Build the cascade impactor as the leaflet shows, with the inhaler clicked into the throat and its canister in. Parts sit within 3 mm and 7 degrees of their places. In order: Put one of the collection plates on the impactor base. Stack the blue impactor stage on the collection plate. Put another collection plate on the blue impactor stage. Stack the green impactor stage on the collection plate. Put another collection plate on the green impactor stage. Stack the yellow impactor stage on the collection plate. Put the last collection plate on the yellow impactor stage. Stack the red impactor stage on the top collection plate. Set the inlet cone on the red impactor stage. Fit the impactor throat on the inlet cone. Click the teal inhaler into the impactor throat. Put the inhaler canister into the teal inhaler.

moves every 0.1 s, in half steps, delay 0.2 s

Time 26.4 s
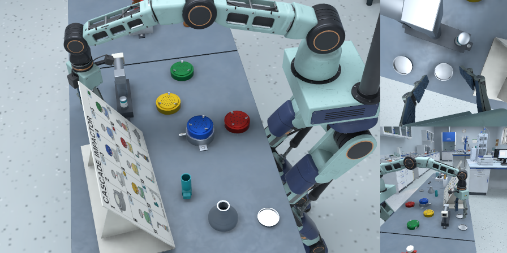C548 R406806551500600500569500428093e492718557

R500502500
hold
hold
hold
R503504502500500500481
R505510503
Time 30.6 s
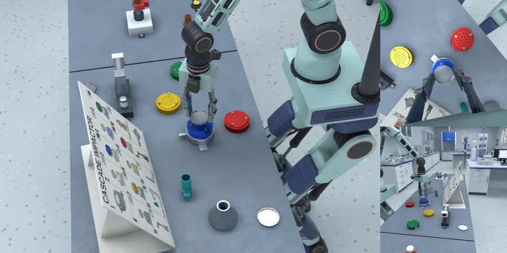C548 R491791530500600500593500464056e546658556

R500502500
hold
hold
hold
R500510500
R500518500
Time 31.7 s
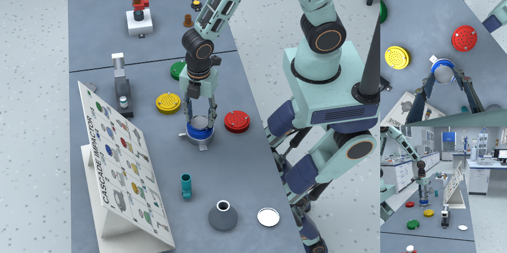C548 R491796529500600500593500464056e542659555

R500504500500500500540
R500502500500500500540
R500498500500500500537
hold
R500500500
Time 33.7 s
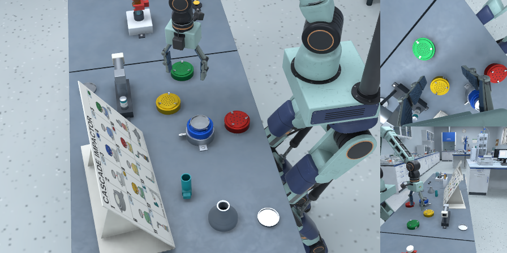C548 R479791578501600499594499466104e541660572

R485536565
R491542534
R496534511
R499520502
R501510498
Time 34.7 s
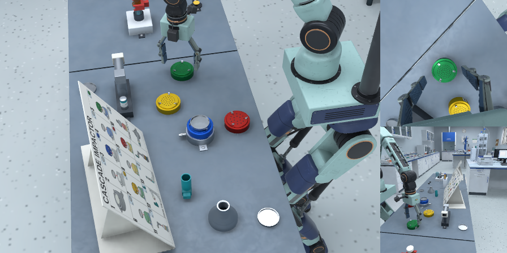C548 R474802600500600500594500466105e531668583

hold
R504514500500498500492
R507528500
R506534501
R502530501
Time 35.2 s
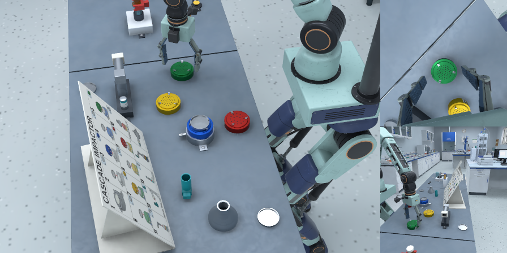C548 R475804600500600500594500467102e530668583

R500518500
hold
hold
R500500500499500502460
R500500500499500502460
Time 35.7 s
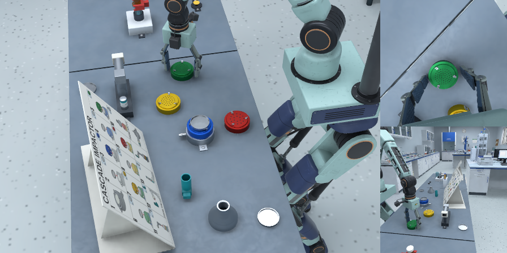C548 R476809600500600500594500467096e527671584

R500500500500500500460
R500500500500500500460
R500500500500500500460
R500500500500500500490
R501498498500500500490
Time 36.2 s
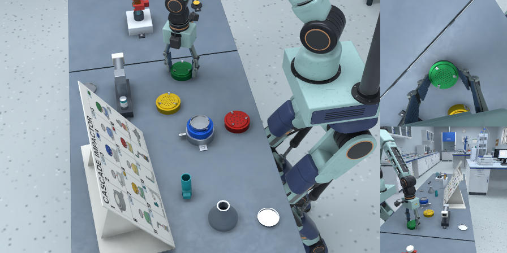C548 R475809600500600500594500467078e527671585

R502484497500502500490
R502468489500506500500
R509454461500522500500
R516448433501544498500
R517452420501566498500
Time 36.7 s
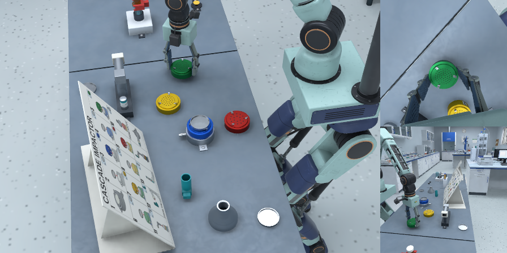C548 R476805598500600500593500463078e530669583

R518464422500582500500
R517472427500588500500
R515476430500588500500
R515478430498590499500
R515478430498592499500
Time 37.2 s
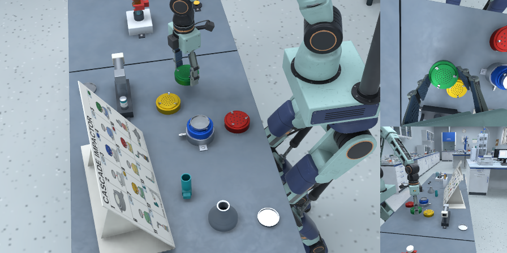C548 R481795577500600501549501413078e539661568

R515476430500590500500
R515476430500590500500
R515476430499590502500
R515478430499590502500
R516478428500588500500
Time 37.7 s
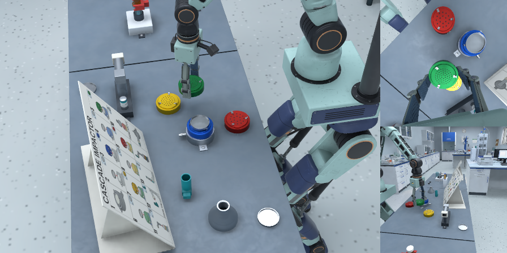C548 R485788558500600500465500406078e546658558

R518478422500586500500
R519482412500574500500
R522492406497556501500
R515518430497532501500
R508542463498512499500
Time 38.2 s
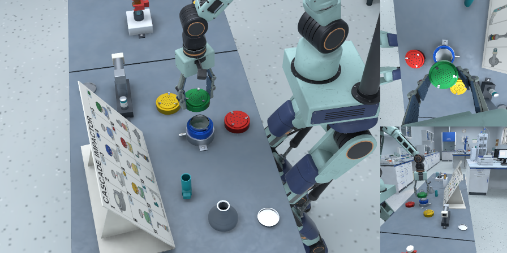C548 R489783536500600501410500455078e553656551

R503542488
R502524497
R502510501499500502500
hold
R500502500
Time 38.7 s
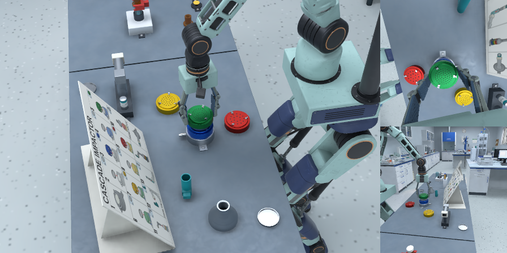C548 R491791528500600500407500464078e549658545

R500502500
hold
hold
hold
R499508502
R499518502
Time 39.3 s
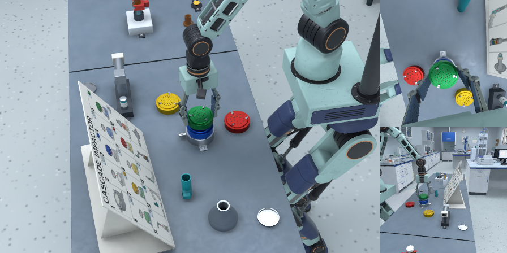C548 R491792529500600500407500464078e549658545

R499522502
R498520499
R500518500
R500514500
hold
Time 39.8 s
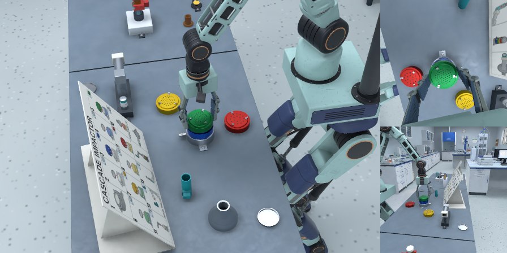C548 R491796529500600500407500464078e546660543

hold
R500504500500500500515
hold
hold
hold
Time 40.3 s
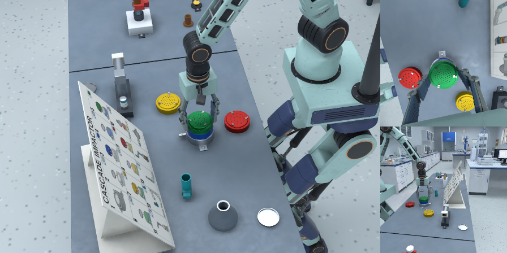C548 R491798529500600500407500464079e545660543

R503498499
R500484500
R503468495
R519460467500494500500
R539464437500484500500
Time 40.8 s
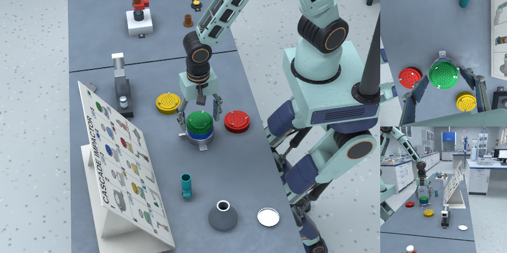C548 R491796529500600500407500464093e547659544

R548480417500470500500
R552496410500458500500
R551506412501452498500
R551508416501448498500
R549508420498446499500
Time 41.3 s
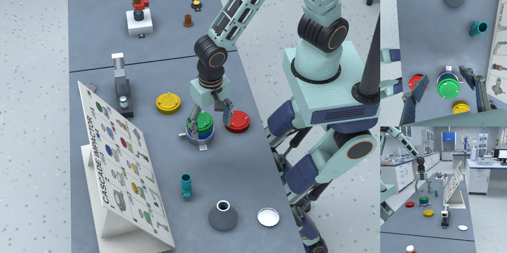C548 R500790512500600500416500446093e554657542

R547508419498446499500
R546508421498448499500
R547508419498446499500
R549508420498446499500
R550508418498446499500
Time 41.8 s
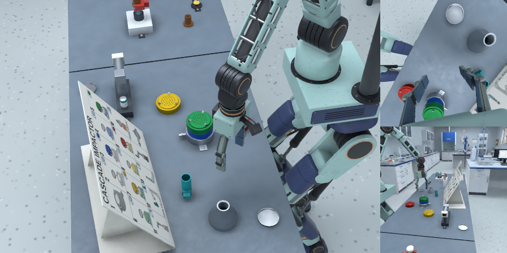C548 R514792490500600501453500412093e555659535

R551510416500448500500
R553512413500450500500
R552520410498460499500
R551528416498472499500
R538540439497484501500
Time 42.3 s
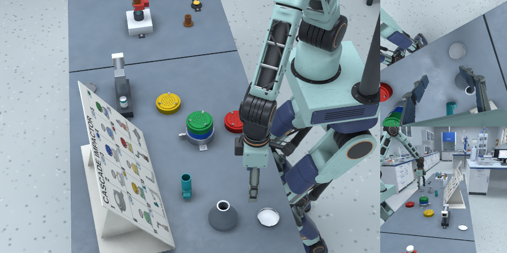C548 R527795467500600501501501400093e554664523

R524546463497494501500
R508536486
R501522494498500499500
R500510500
R499506502
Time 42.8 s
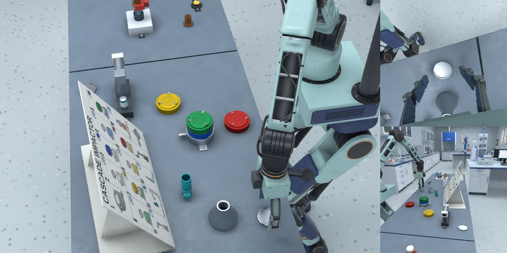C548 R536805453500600501515501401093e553672511

hold
hold
R500500500
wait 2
R500506500500500500481
R501512503
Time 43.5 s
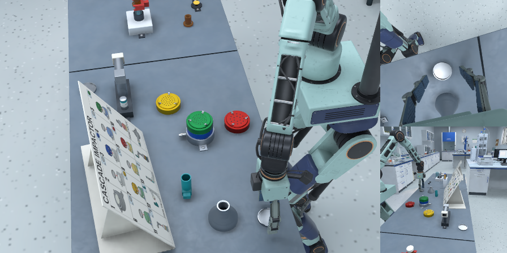C548 R536806453500600500515500401093e553673510

R501514503
R501512503
R499508502
hold
R500500500
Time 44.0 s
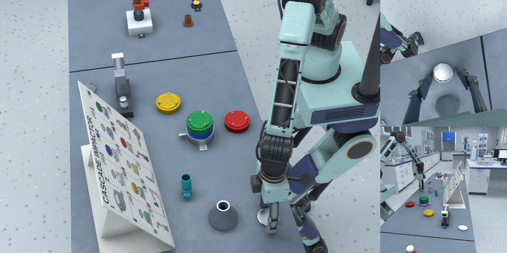C548 R536809453500600500515500401074e552674509

hold
R500500500500500500460
R500500500500500500460
R500500500500500500460
R500500500500500500460
R500500500500500500490
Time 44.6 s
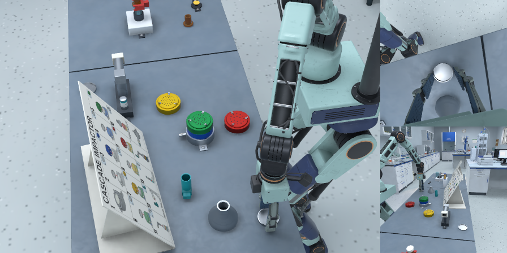C548 R536809453500600500515500401057e552674509

R500500500500500500490
R500498500500500500490
R499486502
R495470509
R479454532
R464448558
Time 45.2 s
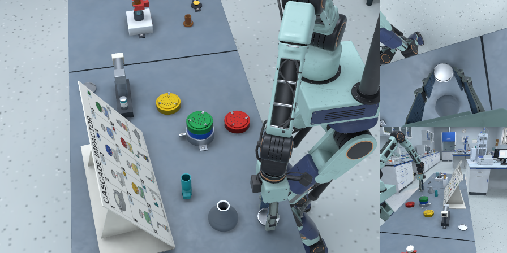C548 R536808453500600500515500401056e552673510

R454452575
R449460584
R446466584
R446468584
R448470585
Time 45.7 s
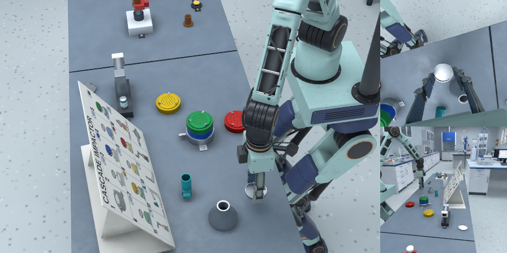C548 R526796469500600499516499401056e552664525

R447470587
R445470586
R446470584
R447470587
R447470587
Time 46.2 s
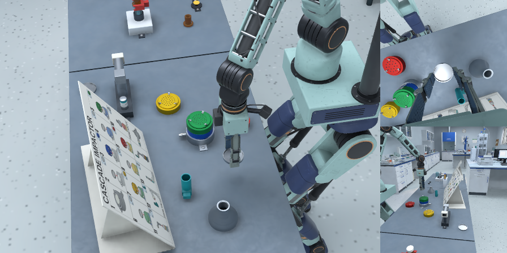C548 R512787492500600499516499401056e554658541

R445470586
R445472586
R447484587
R450498582
R466524554
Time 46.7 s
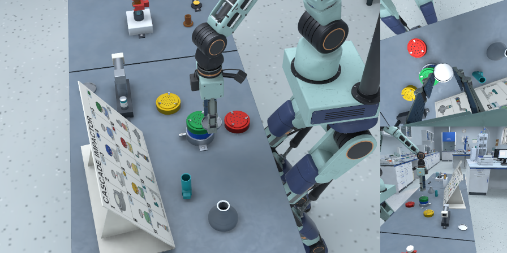C548 R497779516500600499516499401056e556655551

R484544523
R497540505
R500524500
R500508500
R500504500
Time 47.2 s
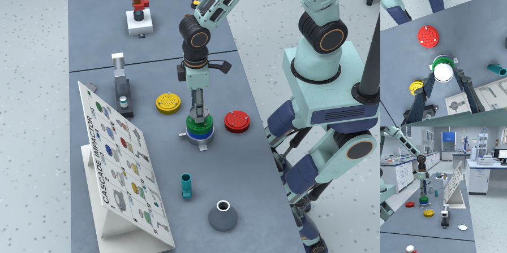C548 R490786529500600500515500401056e550657552

hold
R500502500
hold
hold
hold
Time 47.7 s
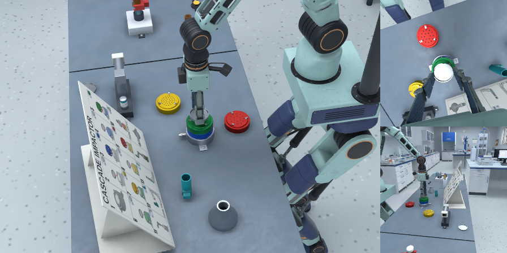C548 R490787529500600500515500401056e549657551

R501508498
R501516498
R501520498
R500516500
R502508501
hold
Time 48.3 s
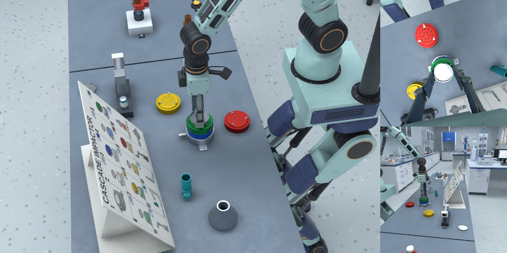C548 R490791528500600500516500401056e547658550

hold
R500504500500500500540
R500504500500500500540
R500502500500500500540
R502500501500500500538
hold
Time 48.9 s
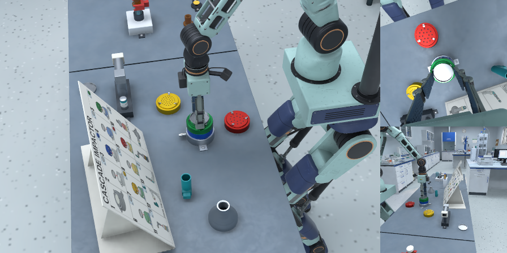C548 R490791528500600500516500401066e547658550

R500500500
hold
hold
R499492502
R495480504
R483472520
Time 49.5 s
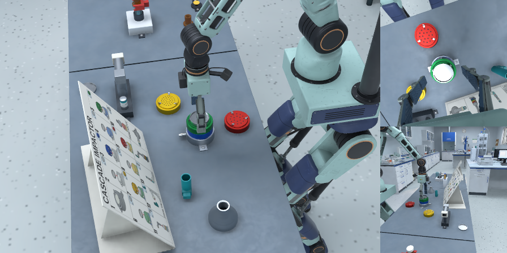C548 R490791528500600500516500401104e547658550

R461472547501504498500
R445482567500508500500
R437496577500510500500
R436508581500512500500
R436518578500512500500
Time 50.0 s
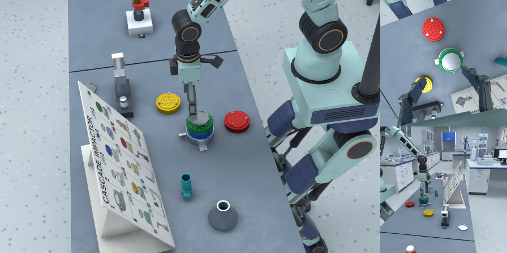C548 R482785537500600500513500401104e547658554

R441532572500510500500
R450552561502508501500
R466560543502506501500
R483554520
R496540507
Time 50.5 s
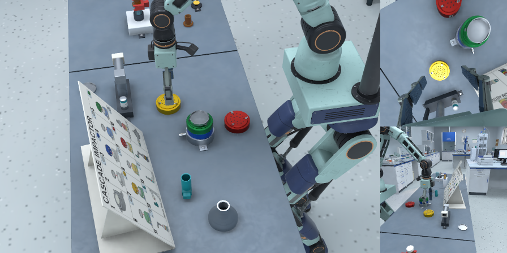C548 R466794559501600500502500400104e529667559

R500524500
R501512498
R501506498
hold
R500502500
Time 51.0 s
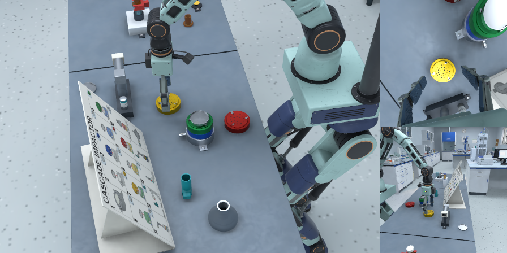C548 R464802560500600500502500400104e525669559

hold
hold
hold
R503514502500500500492
R505530503
R503536502
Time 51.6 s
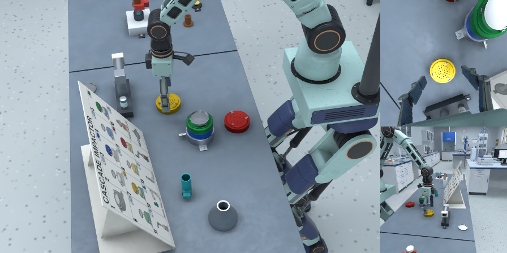C548 R464802560500600500502500400104e525669559

R500530500
R500518500
hold
hold
hold
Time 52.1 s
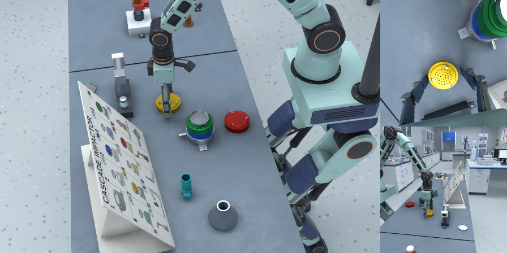C548 R465810561501600500502500400096e521673559

R500500500500500500460
R500500500500500500460
R500500500500500500460
R500500500500500500460
R500500500500500500460
R500500500500500500490
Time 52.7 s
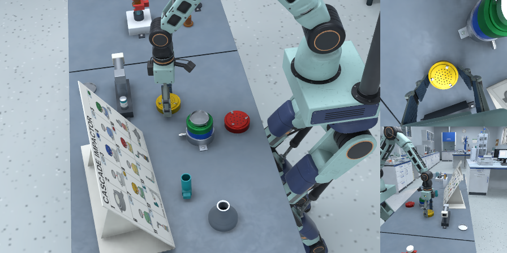C548 R465810561500600500502500400079e521673559

R500490500500500500490
R501474498500500500490
R509452489499504502500
R522428474500510500500
R535418456500516500500
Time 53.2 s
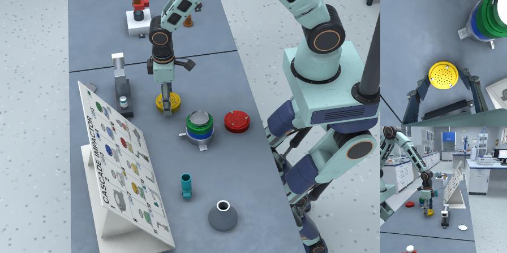C548 R465807561500600500502500400079e522671559

R547422439501520498500
R556432431501522498500
R560440426501524498500
R561450424498522499500
R563456421498518499500
